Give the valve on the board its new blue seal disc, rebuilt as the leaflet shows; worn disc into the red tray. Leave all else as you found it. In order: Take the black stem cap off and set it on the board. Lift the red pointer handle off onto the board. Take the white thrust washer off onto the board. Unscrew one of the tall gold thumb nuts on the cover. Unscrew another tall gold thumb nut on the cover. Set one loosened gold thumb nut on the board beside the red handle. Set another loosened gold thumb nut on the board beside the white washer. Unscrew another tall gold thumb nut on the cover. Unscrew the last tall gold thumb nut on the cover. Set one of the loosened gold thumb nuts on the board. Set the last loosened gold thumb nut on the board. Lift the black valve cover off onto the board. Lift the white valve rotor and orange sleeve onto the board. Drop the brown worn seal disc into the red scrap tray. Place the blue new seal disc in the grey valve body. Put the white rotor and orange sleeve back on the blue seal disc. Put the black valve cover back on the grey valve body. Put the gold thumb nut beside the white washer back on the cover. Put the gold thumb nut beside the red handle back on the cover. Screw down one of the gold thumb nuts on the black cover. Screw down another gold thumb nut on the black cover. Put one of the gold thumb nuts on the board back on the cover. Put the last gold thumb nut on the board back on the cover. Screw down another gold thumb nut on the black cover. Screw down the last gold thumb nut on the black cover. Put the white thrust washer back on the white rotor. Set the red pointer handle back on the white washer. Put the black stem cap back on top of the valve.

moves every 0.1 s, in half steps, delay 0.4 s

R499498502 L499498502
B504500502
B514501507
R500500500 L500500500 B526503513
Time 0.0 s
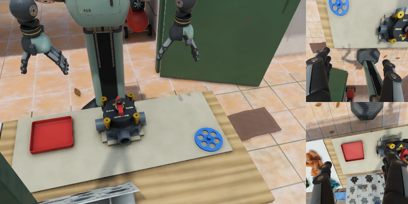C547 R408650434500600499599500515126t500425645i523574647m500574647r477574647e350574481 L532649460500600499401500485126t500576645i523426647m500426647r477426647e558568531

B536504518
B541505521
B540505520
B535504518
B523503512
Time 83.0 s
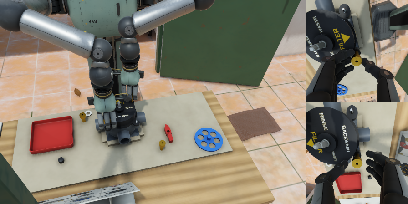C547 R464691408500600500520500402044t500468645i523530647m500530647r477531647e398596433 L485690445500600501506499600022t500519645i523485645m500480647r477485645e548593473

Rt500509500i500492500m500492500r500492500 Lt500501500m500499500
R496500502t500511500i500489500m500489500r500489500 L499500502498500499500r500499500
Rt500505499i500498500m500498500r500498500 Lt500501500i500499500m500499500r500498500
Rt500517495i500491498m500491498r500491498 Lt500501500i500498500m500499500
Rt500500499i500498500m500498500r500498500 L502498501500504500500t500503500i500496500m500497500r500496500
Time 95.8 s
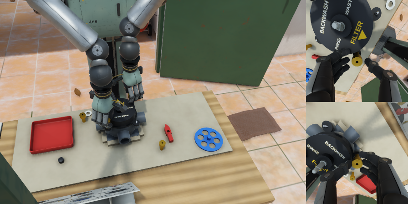C547 R464691408500600500469500405021t500480645i523514645m500519647r477514645e408577444 L485691445500600501457499590037t500529645i523474647m500474647r477474647e527566482

Lt500498500i500501500m500502500r500501500
Rt500502499i500499500m500498499 Lt500494500i500505500m500505500r500504500
Rt500499500m500501500 Lm500506500r500505500
Ri500501500 Lt500494500i500505500m500506500r500505500
Rt500499500m500501500r500501500 Lt500494500i500505500m500505500r500505500
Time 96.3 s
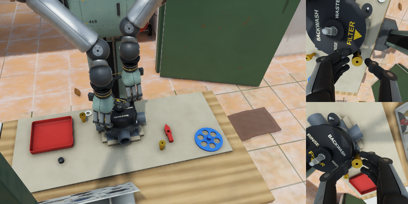C547 R464691408500600500477500403022t500479645i523515645m500519647r477515645e408577443 L485691445500600501464499593037t500528645i523474647m500474647r477474647e527566482

Ri500502500m500501500r500502500 Lt500496499i500502500m500502499r500501500
Rt500498500i500503500m500503500r500503500 L499498502500498500500t500486495i500506498m500508497r500506498
R499498502500522500500t500494500i500508500m500506500r500508500 L499498502498478499500t500478490i500510496m500513495r500510496
R500498503500550500500t500492500i500509501m500506500r500508501e486524482 L499498502498450499500t500480491i500508497m500512496r500509497e523520489
R502500501498580499500t500495500i500508501r500507501e476540473 L500498500500420500500t500482493i500506499m500514496e544536483
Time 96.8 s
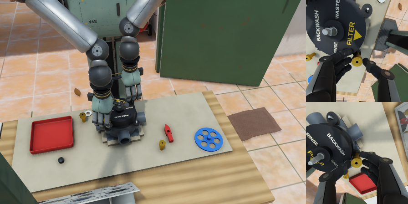C547 R463691408500600500476500403025t500477645i523515645m500520647r477516645e408577443 L485691445500600501464499593025t500522646i523480647m500479647r477480647e527566482

R500500500500604500500t500499500r500504501 L501498498500394500500t500486495i500501500r500501500
R502498501499616502500 L501498498498382499500t500488496m500514496r500499501
R502498504499618502500r500502500 L503498500498380499500t500491497i500498501m500511497r500498501
R499498504499618502500 L503498503500380500500t500492497i500497501m500510497r500497501e522524490
R500498503499618502500r500501500 L503498503500380500500t500494498i500496501m500509498r500497501
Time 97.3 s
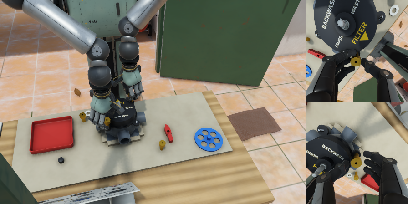C547 R463692408500600500436501423038t500471645i523525646m500526647r477524646e404581440 L484691445500600501427499569022t500518644i523489644m500478647r477489643e532570480

R502498501499618502500 L502500501500380500500t500495498m500508498r500497501
R500500503500616500500e495524490 L502500501500382500500t500496499i500497501m500509498r500497501e515524492
R500498503500614500500 L502498504501384498500
R500498503499616502500 L502498504500384497500t500494498r500499500
R500500503499618502500e499526492 L500500503498382499500e511524491
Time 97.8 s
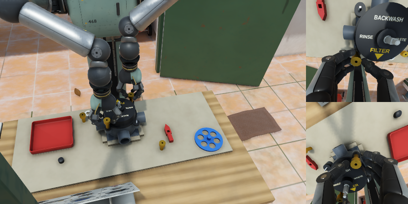C547 R463691408500600500406500534037t500472645i523526646m500527647r477526646e399592435 L485691445499600500411499455022t500519645i523486645m500479647r477486645e540578478

R500498503499618502500e501514496 L500500503500382500500m500507498
R500498503499620502500e503502500 L500500503500380500500t500494498
R500498503500618500500e506500500 L499500504500380500500
R500498503500618500500e506494502 L499500504500380500500
R499498502499620502500 L499500504500380500500
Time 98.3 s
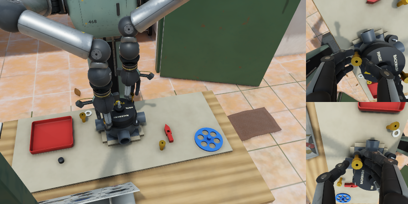C547 R463692408500600500487500599037t500472645i523526646m500527647r477526646e397597433 L485690445500600499500499400022t500520645i523484645m500480647r477484645e543583476

R499498502499618502500e506502500 L499500504501382498500t500492498i500501500e500510494
R500498503500620500500e504498501 L497500503501380498500
R499498504500618500500e504498501 L497500503498382499500m500508498r500501501
R497500503499618502500e504506498 L497500503498382499500
R499498502499618502500e506502500 L497500503500382500500t500493498m500507498r500500501
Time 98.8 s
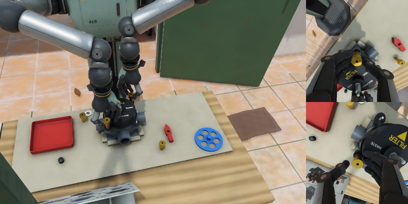C547 R463692408500600500583500555037t500472645i523526646m500527647r477526646e397596433 L485691445500600500590500457022t500520645i523484645m500480647r477484645e546588475

R499498502500620500500e506498500 L497500503500380500500t500495498i500499500m500506498r500499500e504516495
R499498502500618500500e503502500 L496500502500382500500t500496499i500498501m500505499r500498500e503508497
R500498503499616502500 L496500502498382499500t500497499
R500498503499602502500e504508498 L496500502498398499500
R499500502500580500500e504496501 L499500502500420500500
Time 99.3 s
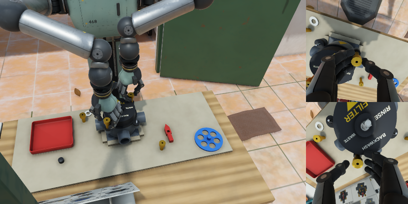C547 R463692408500600500586500449037t500472645i523526646m500527647r477526646e398596433 L485690445501600501578499562022t500520645i523485645m500480647r477485646e547592473

R499498502498550499500 L499500502500450500500
L499500502500480500500t500496499
R497498503500504500500
hold
Rm500499500
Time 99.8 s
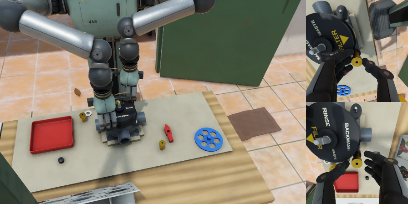C547 R463692408500600501524501403037t500472645i523526646m500527647r477526646e398596433 L485690445500600501510499599022t500520645i523484646m500480647r477483646e548595473

Rt500504500i500496500m500495500r500496500 Lt500498500m500502500
Rt500505500i500495500m500494500 Lt500501500m500499500
Rt500505500m500494500r500495500 Li500499500r500499500
Rt500505500i500495500m500494500r500495500 Lt500501500m500499500
R500498503t500505500i500496500r500496500 L499500502500498500500t500501500i500498500m500499500r500498500
R500498503500498500500t500502499i500499500m500498499r500499500 Lt500502500i500497500m500498500r500497500
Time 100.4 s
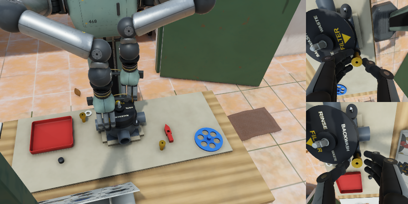C547 R463691408500600500519500402031t500474645i523523646m500523647r477524646e397596433 L485691445500600501506499600023t500521645i523484646m500480647r477483646e548596473

R500498503500480500500t500511495i500496498m500493497r500496498 L500498503500520500500t500506500i500493500m500495500r500494500
R500500503500454500500t500520492i500491497m500488496r500491497 L500498503499548502500t500507499i500492500m500495499r500493500e495488503
R500498503500424500500t500520492i500491497m500487496r500491497 L500498503499578502500t500505499
R500496503500398500500t500520492i500492498m500485495r500492498e512476511 L500498503500602500500
R500498500501384498500m500483495 L499498502500616500500m500499500
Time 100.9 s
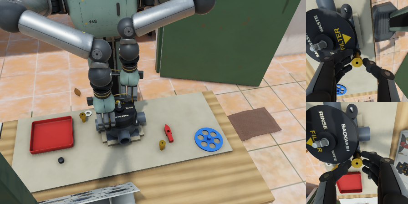C547 R463691408500600501526501403024t500479644i523518646m500520647r477519646e398596433 L485691445500600501511499599029t500524645i523480646m500477647r477480646e548596472

R501498498501380498500t500516494m500484496e514472512 L500498500500620500500r500499500e489480504
R502498501501382498500t500512496i500501501m500485496r500501501 L502498501500618500500
R503498503500380500500t500508497i500503501m500487496r500503501 L500498503500620500500e489480504
R502498504500382500500t500505499i500504502m500488497r500505502 L500500503502618501500
R502498504500380500500t500502500i500505502m500490498r500505502e521470516 L500498503502618501500e492480506
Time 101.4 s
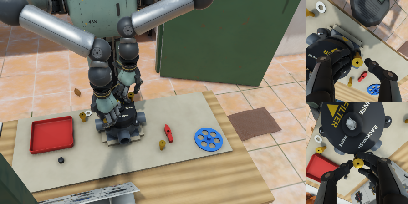C547 R463691408500600500592500461021t500483643i523508643m500522647r477509643e400590435 L485691445501600500586499550037t500528645i523474646m500474646r477474646e546591474

R499500504503380500500t500501500i500505502m500491498r500505502 L500498503499620502500
R499500504502380501500t500501499i500504501m500493498r500504501e524474518 L500498503499620502500e489478506
R497500503500382500500t500501500i500503501 L500500503500620500500
R497500503501380498500e523476520 L499498502500620500500
R499500502501384498500t500503499m500493498e515488510 L499498502500616500500
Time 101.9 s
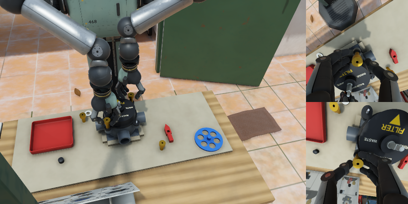C547 R464691408500600499582500558022t500481645i523513645m500521648r477514645e402584439 L485691445500600500589500454037t500528645i523474646m500474646r477474646e544586475

R499498502501384498500t500505498i500500499r500499500e506498502 L499498502500616500500
R499498502501386498500e506502500 L499498502500614500500
R499498502500388500500t500506498i500499499e504504498 L499498502500612500500
R497498503500388500500t500508498i500498500m500492498r500498500e504504498 L500498503502612501500
R497498503501388498500t500509497e504500501 L499498502502612501500
